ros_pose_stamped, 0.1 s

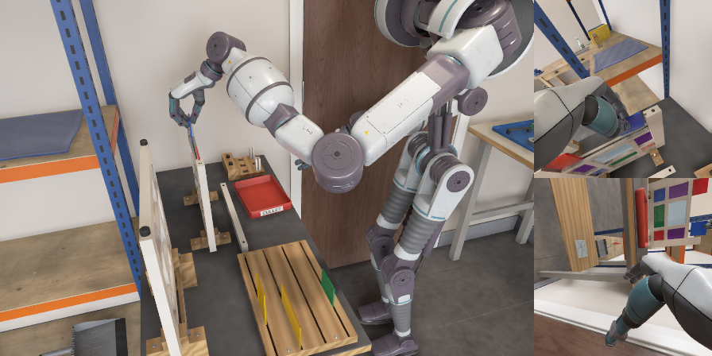R 300 -269 -20, 37 -63 -69, 86 52 -1, 119, tips 21 -14 152, 30 130 154, 6 130 154. L 748 -29 304, 5 -19 -98, -100 -9 -4, 0, tips 23 -50 153, 30 -68 151, 6 -69 155. Base. Camera 643 1110 774, -9 -85 -53, -99 13 -4
right_pose: {position: {x: 0.2995, y: -0.2688, z: -0.0197}, orientation: {x: 0.449, y: 0.801, z: -0.200, w: 0.342}}
right_gripper: {position: 0.1190}
right_thumb: {thumb_x: 0.0214, thumb_y: -0.0137, thumb_z: 0.1519}
right_index: {index_x: 0.0299, index_y: 0.1297, index_z: 0.1536}
right_middle: {middle_x: 0.0058, middle_y: 0.1303, middle_z: 0.1545}
left_pose: {position: {x: 0.7483, y: -0.0293, z: 0.3036}, orientation: {x: 0.732, y: -0.674, z: 0.085, w: 0.051}}
left_gripper: {position: 0.0000}
left_thumb: {thumb_x: 0.0226, thumb_y: -0.0499, thumb_z: 0.1527}
left_index: {index_x: 0.0304, index_y: -0.0682, index_z: 0.1513}
left_middle: {middle_x: 0.0061, middle_y: -0.0687, middle_z: 0.1548}
base: {forward: 0.0000, left: 0.0000, turn_left: 0.000}

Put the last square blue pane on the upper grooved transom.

right_pose: {position: {x: 0.2994, y: -0.2687, z: -0.0197}, orientation: {x: 0.449, y: 0.801, z: -0.200, w: 0.342}}
right_thumb: {thumb_x: 0.0212, thumb_y: -0.0135, thumb_z: 0.1519}
right_index: {index_x: 0.0300, index_y: 0.1295, index_z: 0.1536}
right_middle: {middle_x: 0.0057, middle_y: 0.1302, middle_z: 0.1545}
left_pose: {position: {x: 0.7480, y: -0.0303, z: 0.3005}, orientation: {x: 0.739, y: -0.667, z: 0.078, w: 0.056}}
left_thumb: {thumb_x: 0.0252, thumb_y: -0.0726, thumb_z: 0.1437}
left_index: {index_x: 0.0298, index_y: -0.0539, index_z: 0.1446}
left_middle: {middle_x: 0.0063, middle_y: -0.0599, middle_z: 0.1508}
base: {forward: 0.0000, left: 0.0001, turn_left: 0.000}
